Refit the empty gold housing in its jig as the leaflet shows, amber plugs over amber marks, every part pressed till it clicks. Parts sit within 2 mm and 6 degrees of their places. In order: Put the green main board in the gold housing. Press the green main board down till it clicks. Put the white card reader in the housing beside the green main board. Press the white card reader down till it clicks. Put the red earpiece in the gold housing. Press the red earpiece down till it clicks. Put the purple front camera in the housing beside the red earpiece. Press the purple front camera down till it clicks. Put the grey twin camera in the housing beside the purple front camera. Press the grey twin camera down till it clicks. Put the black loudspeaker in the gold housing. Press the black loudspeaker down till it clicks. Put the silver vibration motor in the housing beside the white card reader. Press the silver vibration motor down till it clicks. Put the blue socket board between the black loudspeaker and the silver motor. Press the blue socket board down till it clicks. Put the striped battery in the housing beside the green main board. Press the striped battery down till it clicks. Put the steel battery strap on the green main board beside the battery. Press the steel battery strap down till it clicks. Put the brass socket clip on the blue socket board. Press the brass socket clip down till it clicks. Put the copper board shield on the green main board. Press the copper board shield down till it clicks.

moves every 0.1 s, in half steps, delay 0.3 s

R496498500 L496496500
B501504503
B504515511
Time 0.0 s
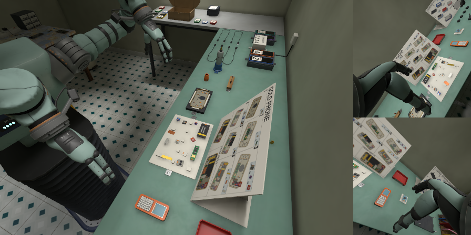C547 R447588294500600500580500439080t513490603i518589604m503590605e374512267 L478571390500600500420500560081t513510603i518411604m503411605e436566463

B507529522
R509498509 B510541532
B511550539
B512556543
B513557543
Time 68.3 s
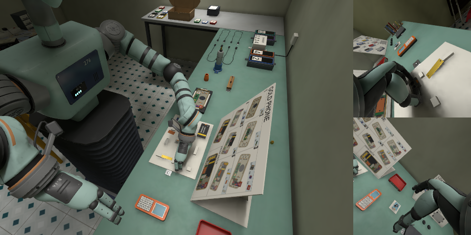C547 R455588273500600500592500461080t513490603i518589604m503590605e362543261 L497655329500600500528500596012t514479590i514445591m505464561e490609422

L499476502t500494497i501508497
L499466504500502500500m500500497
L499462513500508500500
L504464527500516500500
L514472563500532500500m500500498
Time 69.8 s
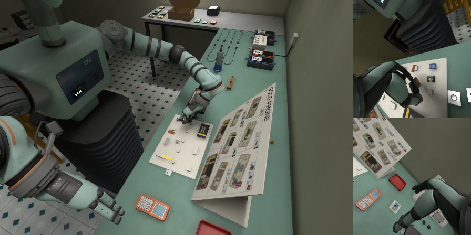C547 R455588273500600500592500461080t513490603i518589604m503590605e361543261 L510645383500600499595500531012t515479591i514445592m505463553e496598450

L519504584503562499500
L514508563502552501500e503480510
L509512544502542501500e506480502
L504510527503528499500e505484498
L501506513503514499500e504492495
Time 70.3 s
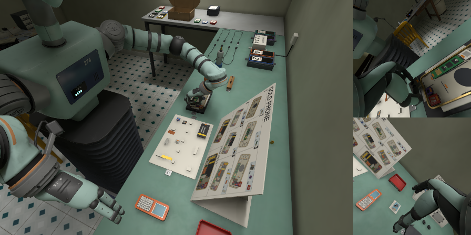C547 R455588274500600500592500461080t513490603i518589604m503590605e362543261 L516646408500600499597500475012t515479591i514445592m505463553e496592457

Le502496494
Lt499494497i502509496m500499499
hold
hold
L497498501
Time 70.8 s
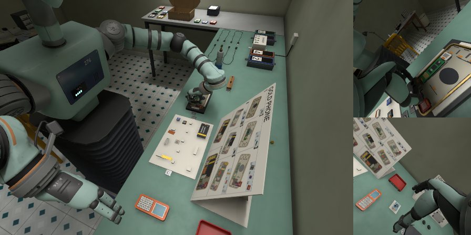C547 R455588273500600500592500461080t513490603i518589604m503590605e361543261 L517648412500600500592500462012t515479591i514445592m505462553e497589458

hold
L496498500
hold
hold
hold
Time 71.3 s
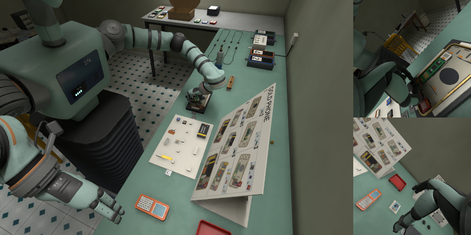C547 R455588273500600500592500461080t513490603i518589604m503590605e362543261 L516648411500600500593500462013t514478591i515445592m505462552e497589458

L498504499500498500500
L498508499500494500500
L498508499
L497506501498498499500
L497502501
hold
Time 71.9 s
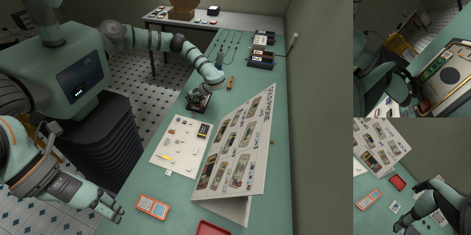C547 R455588273500600500592500461080t513490603i518589604m503590605e362543261 L516650411500600500594500465013t514478591i515445592m505462552e497591457

hold
Lt500497499i500505498
Lt500500499i500501500
L499498502t500501500i500499500
Lt500502500i500498500
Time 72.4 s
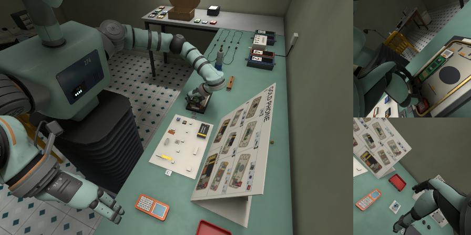C547 R455588273500600500592500461080t513490603i518589604m503590605e362543261 L516651411500600500594500465013t514479591i515445592m505462552e497591458

Lt500503500i500497500
Lt500504500i500496500
Lt500502500i500495500
hold
L497498501i500497500
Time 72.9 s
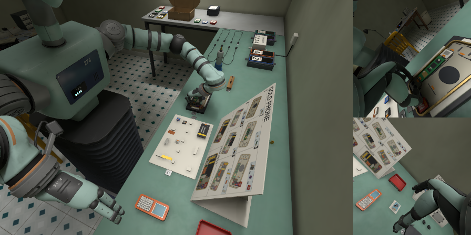C547 R455588273500600500592500461080t513490603i518589604m503590605e362543261 L516651411500600500594500465017t514482591i515443592m505462552e497591458

L494496498i499498500m500501502
L494494498t500499500i499500500m500501505
hold
Li500501500m500500505
Lm500500505
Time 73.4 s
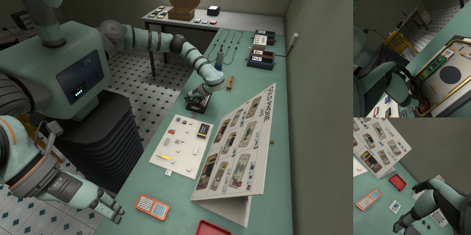C547 R455588273500600500592500461080t513490603i518589604m503590605e362543261 L516651411500600500594500465019t514482591i514438592m505463554e497591458

hold
Lt500495500i500505500m500501503
hold
Li500505500m500500501
Li501505500
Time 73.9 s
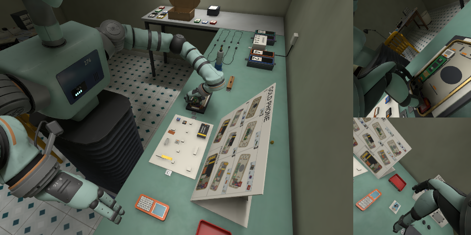C547 R455588273500600500592500461080t513490603i518589604m503590605e362543261 L516651411500600500594500465017t514481591i514440592m505463561e497591458

Lt501499500i501506500
Lt501498500i501506500
Lt501497500i501506500
Lt500497500i500506500
Lt500497500i500506500
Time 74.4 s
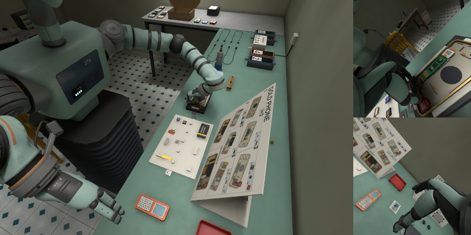C547 R455588273500600500592500461080t513490603i518589604m503590605e362543261 L516651411500600500594500465008t515476591i515449592m505463562e497591458

Lt500497499i501506499
Lt500497499
Lt500496499
Lt500496500i500501500
Lt500496500
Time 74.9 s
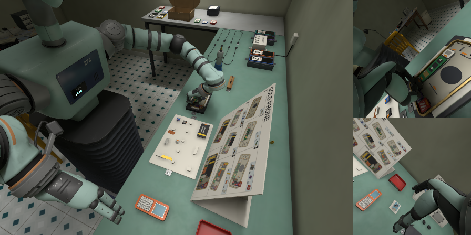C547 R455588273500600500592500461080t513490603i518589604m503590605e362543261 L516651411500600500594500465000t515472590i516457592m505463562e497591458

Lt500496500
Lt500495500
L497500503
L497504503t500498499i500503498
L499504502m500500498
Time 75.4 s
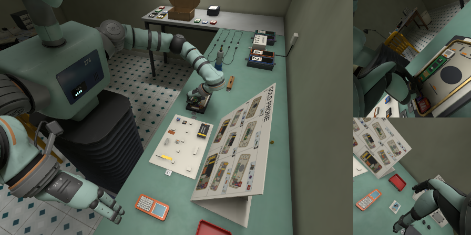C547 R455588273500600500592500461080t513490603i518589604m503590605e362543261 L516651411500600500594500465000t515467591i516457592m505463562e497591458

Lm500500497
L499502502500502500500
L499502502500508500500m500500497
L499502502500512500500
L499500502500514500500
